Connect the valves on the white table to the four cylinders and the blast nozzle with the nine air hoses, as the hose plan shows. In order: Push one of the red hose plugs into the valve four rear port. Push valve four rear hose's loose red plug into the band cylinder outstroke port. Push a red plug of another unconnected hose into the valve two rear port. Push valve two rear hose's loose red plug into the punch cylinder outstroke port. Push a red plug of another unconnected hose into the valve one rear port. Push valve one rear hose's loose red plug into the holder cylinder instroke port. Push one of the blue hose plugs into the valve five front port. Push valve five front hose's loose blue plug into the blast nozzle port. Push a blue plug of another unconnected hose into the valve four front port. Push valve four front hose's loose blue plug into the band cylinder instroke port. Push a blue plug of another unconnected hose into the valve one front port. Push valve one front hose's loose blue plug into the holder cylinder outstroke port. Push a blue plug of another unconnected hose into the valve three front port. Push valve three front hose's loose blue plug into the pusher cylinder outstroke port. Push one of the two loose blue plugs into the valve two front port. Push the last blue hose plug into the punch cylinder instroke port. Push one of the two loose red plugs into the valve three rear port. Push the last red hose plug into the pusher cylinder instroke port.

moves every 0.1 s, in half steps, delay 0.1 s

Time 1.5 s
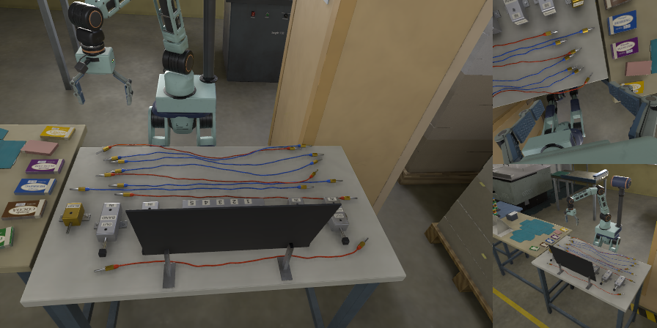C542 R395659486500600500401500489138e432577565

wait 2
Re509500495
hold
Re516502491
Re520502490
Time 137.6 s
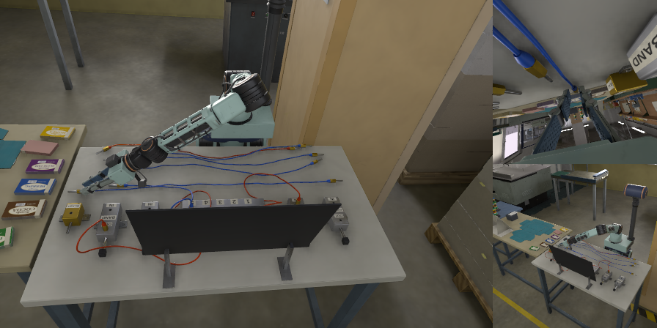C542 R384712439418556489513501401022e514626465

hold
hold
R500502500501500498490
R500502500501500498490
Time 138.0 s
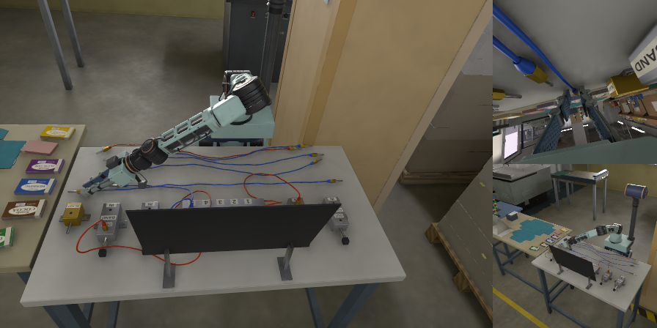C542 R384713439418556489514501401022e514627464

R501504502500500500490
R501502502500500500486
hold
hold
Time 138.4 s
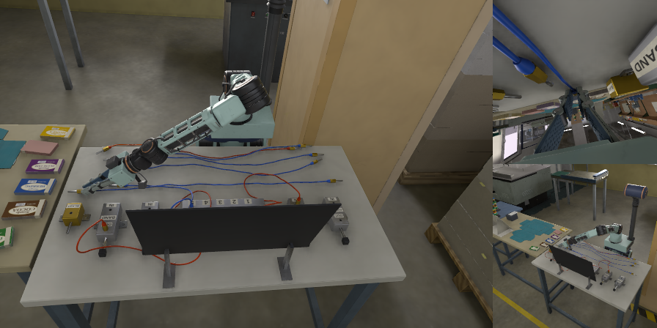C542 R384713439418556489514501401012e514627464

hold
hold
R500498500
R500482500497502497500
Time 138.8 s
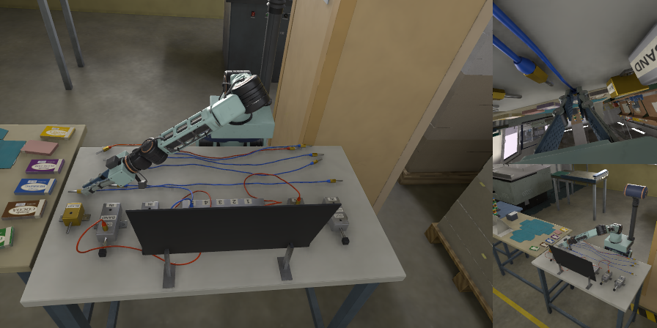C542 R384713439418557489514501401011e514626464

R500462500494506493500
R500448500490512488500
R499442496489516482500
R498446494486518479500
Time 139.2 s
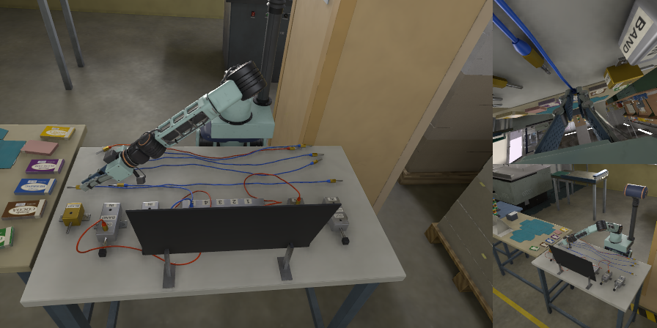C542 R385707439421560491509496400011e509615470

R498448494483518476500e432428569
R500452492481520476500e441444563
R500454492481520476500e443456556
R500456492481520476500
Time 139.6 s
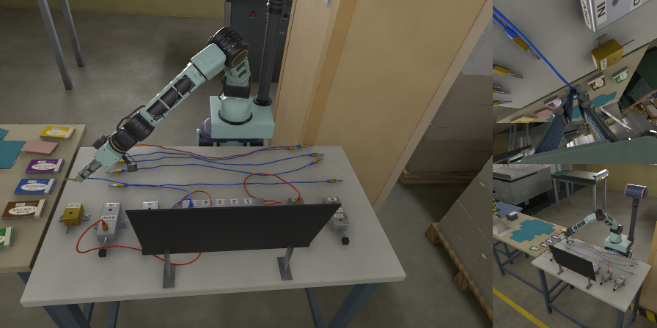C542 R385695438430572493493484402011e494599485

R500456492481520476500
R500456492483520476500
R500456492483520476500
R500456492483520476500
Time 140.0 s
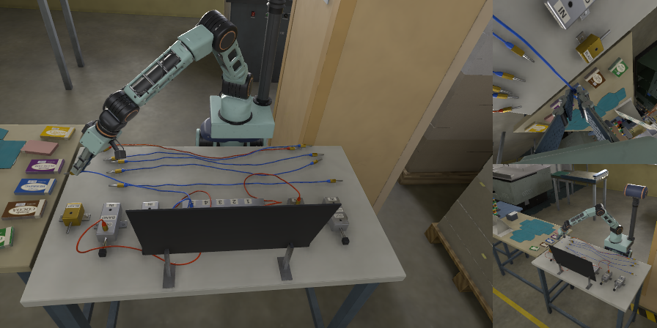C542 R384686436443582493474473407011e485593494

R500456494481520478500
R500456492481520476500
R502456491481520476500
R500458492483520476500
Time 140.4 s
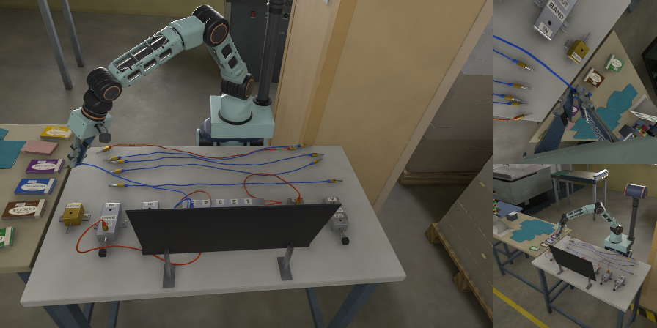C542 R385676434457589488454467417011e479592499

R500456492483522476500
R500456492483520476500
R500456492481520476500
R501460487481520476500
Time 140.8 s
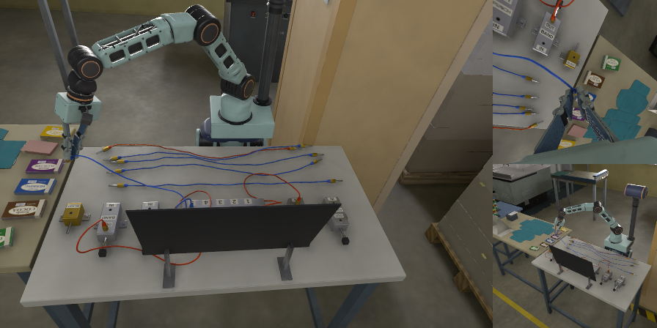C542 R385666432471594482436467430011e473593501

R498470480483520476500
R495482468483520476500
R495492460481520476500
R496498455481520478500
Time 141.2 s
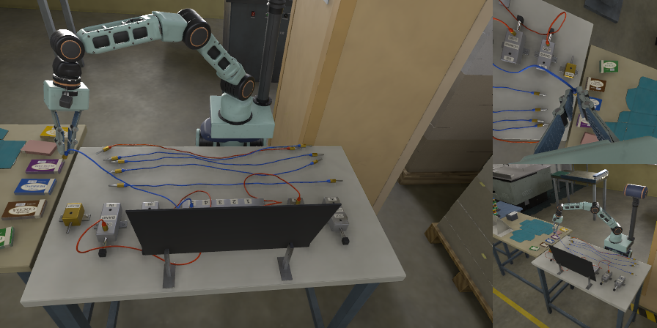C542 R384659428484595473421471446011e465597501

R494502456481522478500
R495508460481522476500
R494516464481520476500
R496528472481520476500
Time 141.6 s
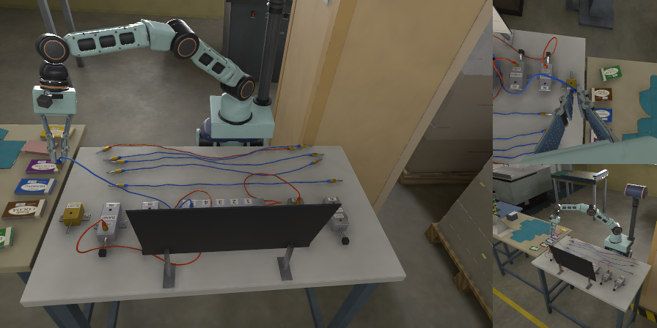C542 R383660419495592461409480463011e457605498

R498540478481520478500
R498560484484518480500
R499580488486516481500
R498586494490512486500
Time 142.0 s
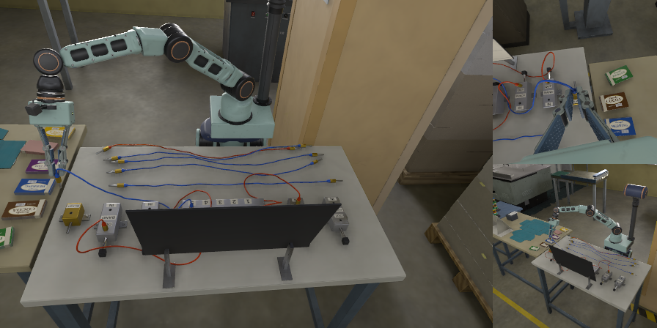C542 R383669414504586449403492479011e452608499

R499578498493508491500
R500560500495506495500
R500544500497504497500
R500522500
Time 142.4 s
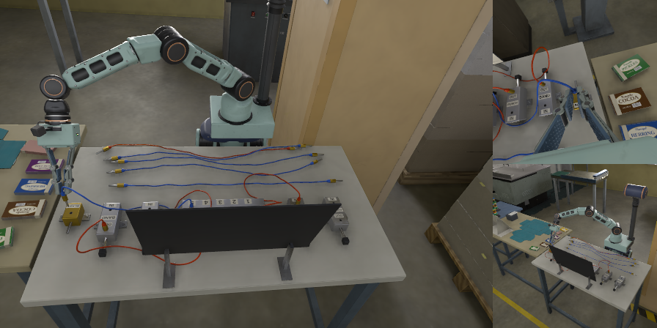C542 R382686413507582443401499486011e449610500

hold
hold
R501500502
hold
R500504500499500498500
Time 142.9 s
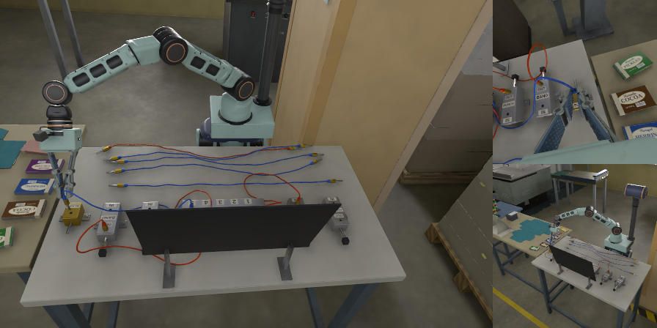C542 R382689413507582443401499487011e449610500

R500508500
R499510498499500498500
R499508498
R500510500
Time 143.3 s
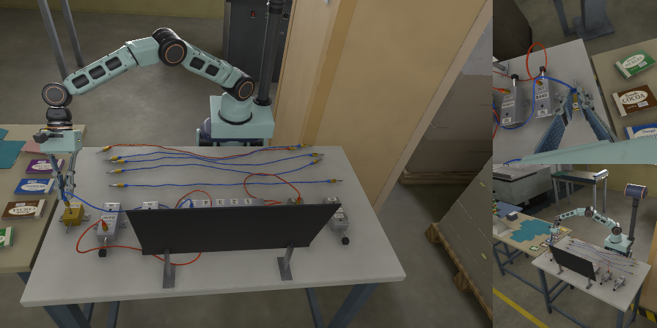C542 R382691413508582443401500487011e448611500

R500512500
R500512500
R500512500
R500516500
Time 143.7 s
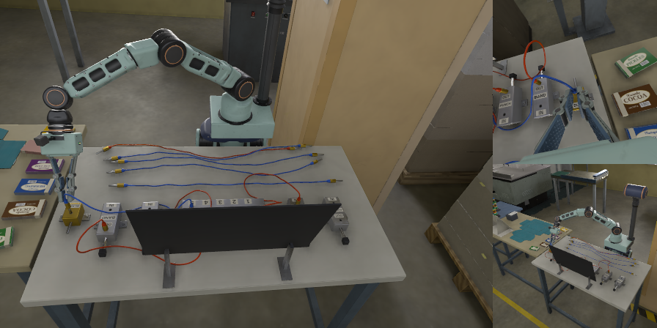C542 R382693412508582443401500487011e447612500

R500518500499502498500
R500520500e500506494
R501526502500500500500e500508492
R500532500
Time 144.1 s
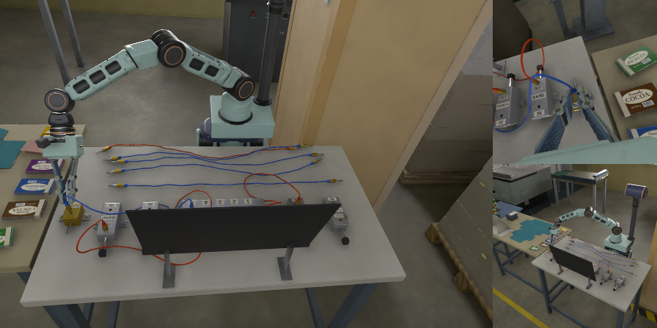C542 R382695413508581442401501488011e447613500

R500536500
R500536500
R500544500
R500552500
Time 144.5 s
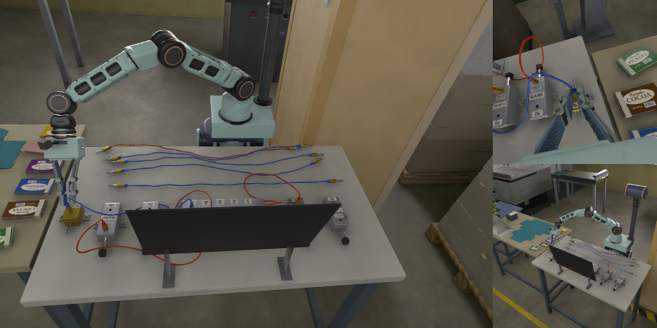C542 R382697413507580440401500488011e447614500

R501560502
R501564502
R501562502
R501556502
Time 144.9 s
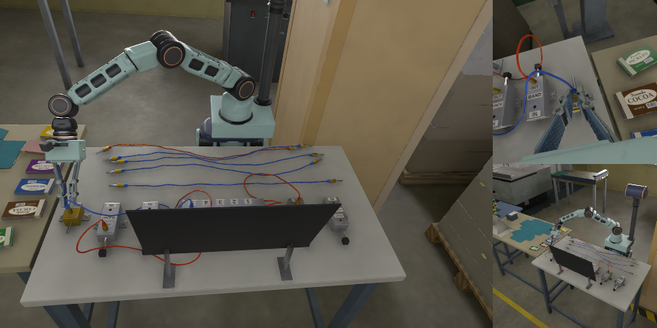C542 R382699412507579439401499488011e446614500

R501550502
R501534502
R502516501
R502504501
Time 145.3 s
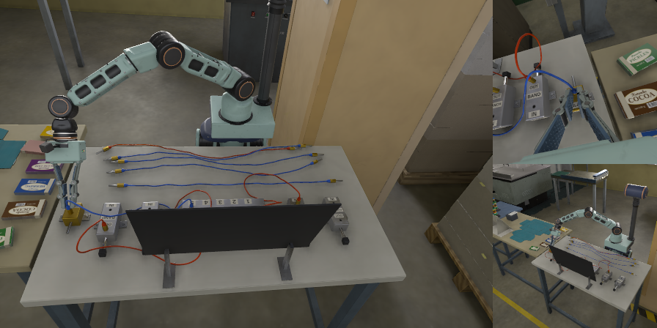C542 R382700412507580440401500488011e446614500

R502496501
R501494502
hold
hold
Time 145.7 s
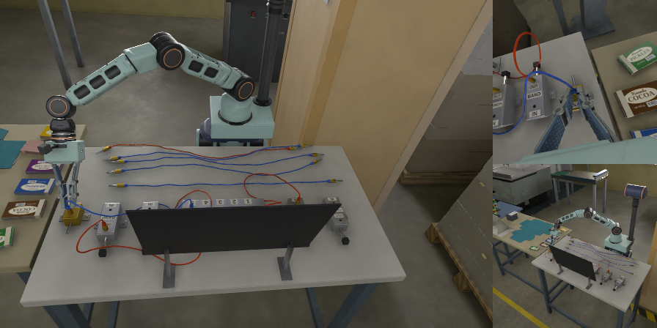C542 R382700412508581442401501488011e447614499

R501498502
hold
hold
hold
R500500500
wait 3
R500500500500500500513
hold
hold
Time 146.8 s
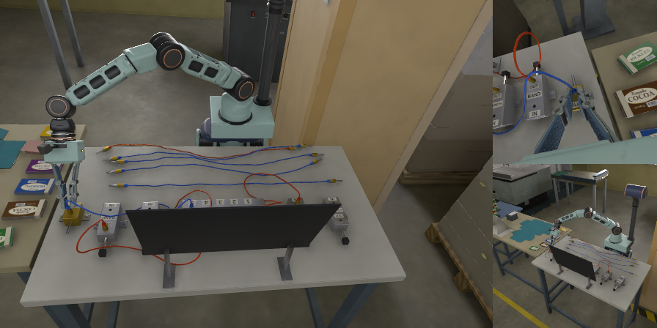C542 R382700412508581442401500488016e446615499

hold
R501496504
R500480515
R499460525
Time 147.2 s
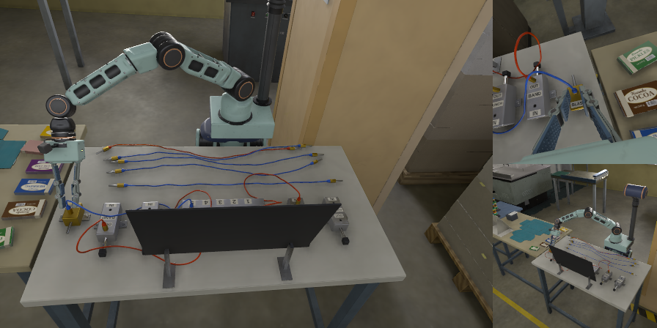C542 R382699413508581442401501488024e446614499

R500440535501502498500
R509430539507504496516
R526420534512508492500
R547418526517514487500
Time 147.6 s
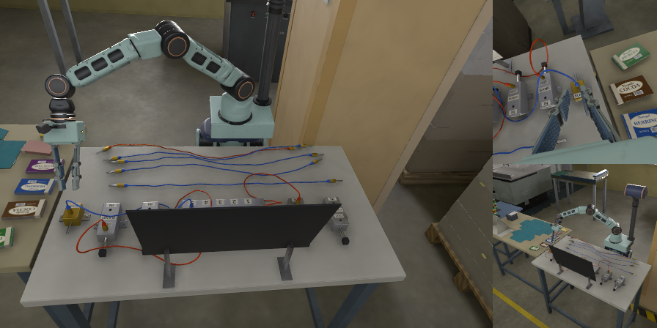C542 R383686421508583445401503490030e450607503

R562424522520518484500
R576438520520518484500
R591462522520516484500
R602482523518514484500
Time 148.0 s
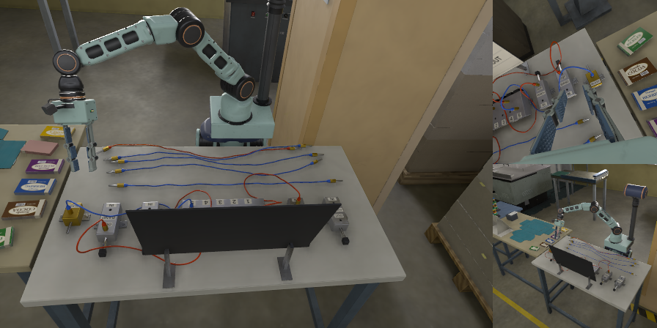C542 R395672425510588454401513503040e461597505

R602496523519514486500
R603502525519514486500
R603502525517512487500
R603502525517512487500
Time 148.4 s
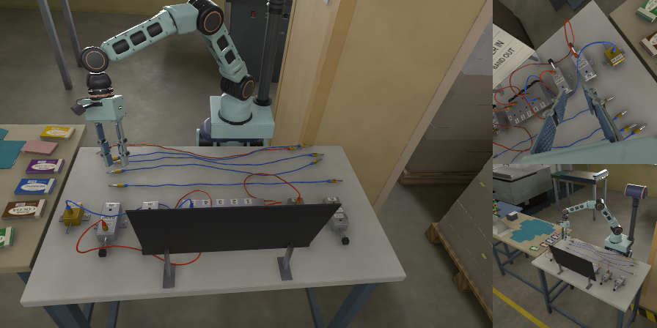C542 R418669430515592464404522516040e475588509

R605500524516514485500
R603500525516514485500
R601500525517512487500
R602502523517512487500
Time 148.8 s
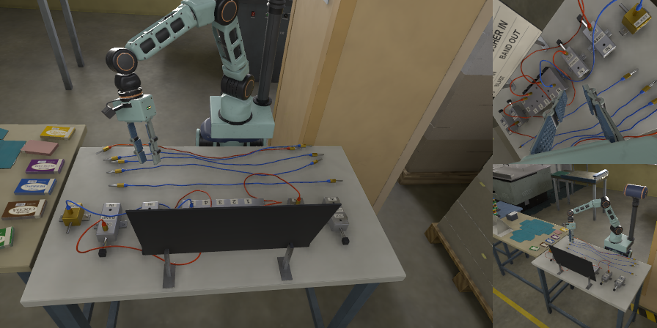C542 R443669436521594474409529531040e486582515

R605502524517514487500
R603500525517514487500
R601498525517512487500
R603500525516512485500
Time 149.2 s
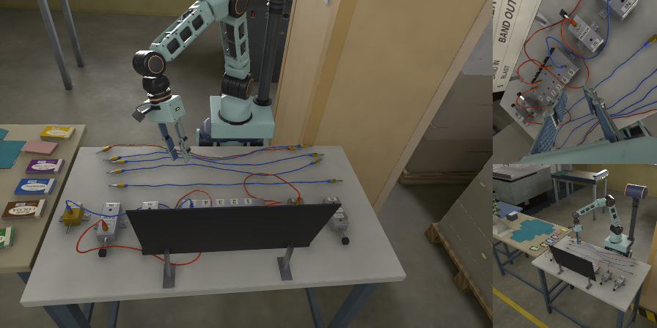C542 R465669441527595483416532544040e493578521

R603500525515514485500
R603500525515514487500
R602500523517514487500
R602500523517512487500
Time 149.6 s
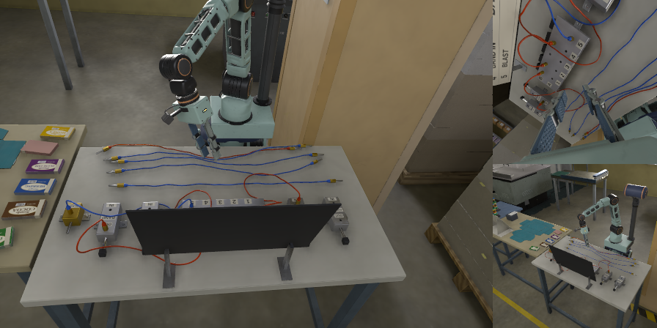C542 R488669446535593490425534556040e499576528

R600500523517512487500
R603498527516514485500
R603500525515514485500
R600500523515514487500
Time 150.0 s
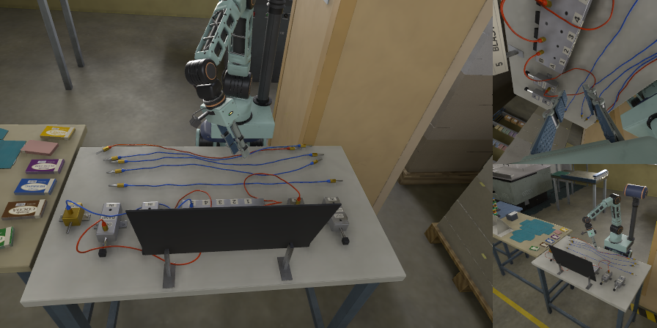C542 R510669451543590497435533568040e502575532

R600500523515514487500
R602500523516514485500
R603498525516512485500
R600498523515512487500
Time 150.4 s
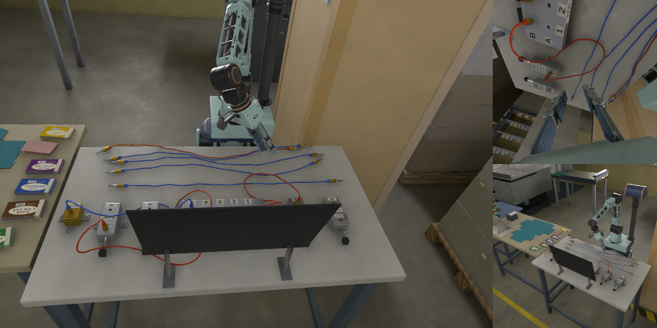C542 R533670456552586503446530578040e504575535

R601498525515514487500
R603500525515514487500
R602500523515514485500
R602500523515514485500
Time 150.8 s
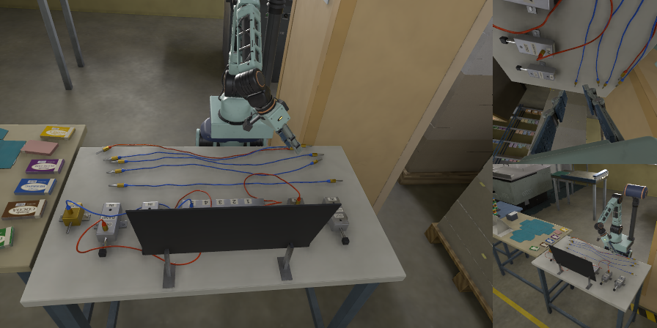C542 R555669461559580507456525586040e506575536

R600502523515514487500
R598512524517516487518
R587538519516516485500
R570564513516516485500
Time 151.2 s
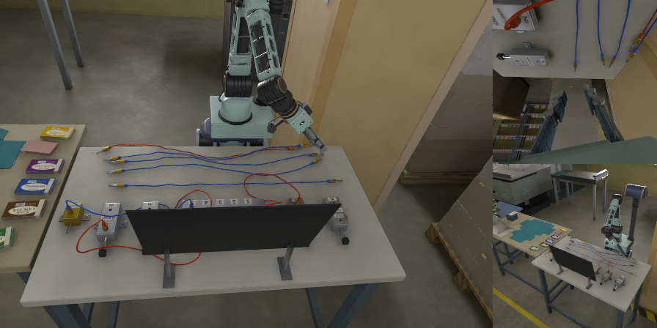C542 R577671466568573509469518593044e508575534

R555582509516516485500
R542590509516516485500
R529590506515516485500
R519580501513514488500
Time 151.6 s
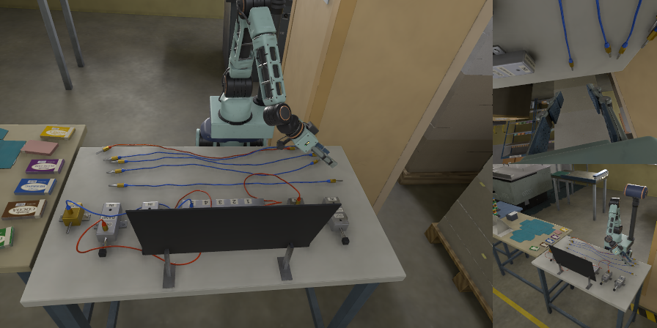C542 R589689469576564510481508598058e511578519

R510564499512512490500
R504544499509510493500
R500522500505506496500
hold
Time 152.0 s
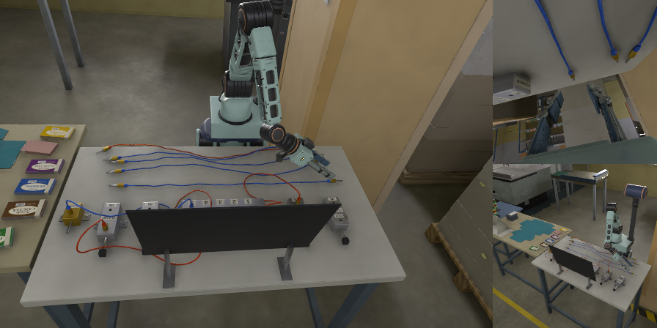C542 R591701469581558508489500599058e513585504

hold
R500500500498500501464
R504508501
R510518499500498500500
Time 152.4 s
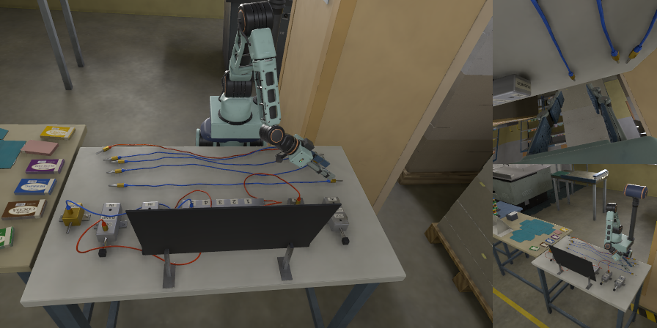C542 R591702469581558508490501599051e513585503

R512526499500496500500
R512530499
R510530499
R506530500
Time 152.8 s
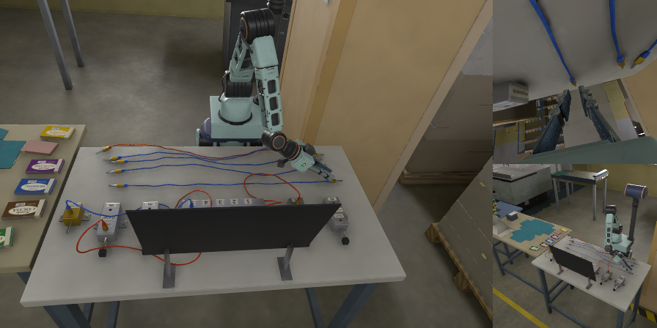C542 R594707469581558509488501599022e515589498

R502526499499500498500
R500522500
R500518500500500500500
R500514500
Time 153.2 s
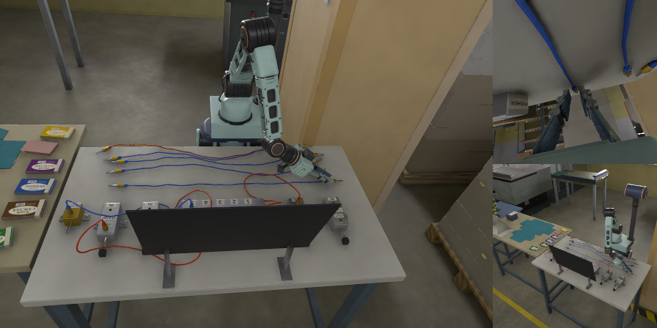C542 R594713469582557509488501599022e516592492

R500508500
hold
hold
R500504500501500502478
hold
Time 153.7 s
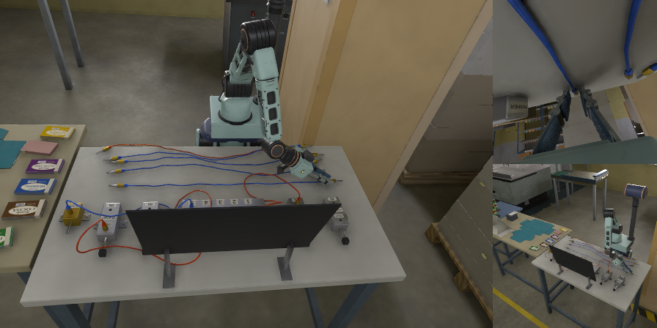C542 R594714469582557510488501599022e516594491

hold
hold
hold
hold
hold
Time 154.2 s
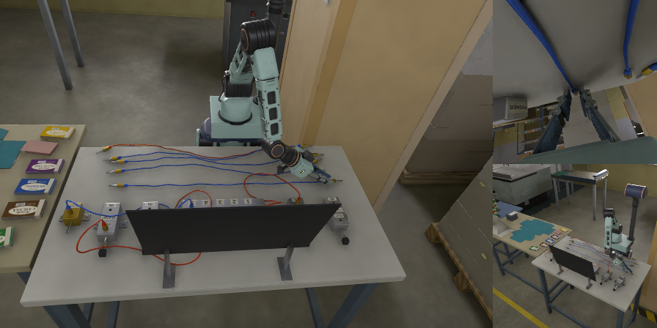C542 R594714469581557510487500599019e516594491

hold
R499500498
R498484499497498503500
R495462497493496506500
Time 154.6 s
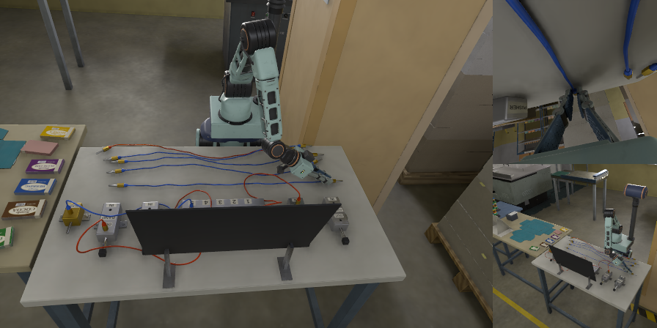C542 R594714469581557510488500599010e516594491

R486440496490492509500
R474428491485488515500
R460420484483484519500
R451416481481482520500
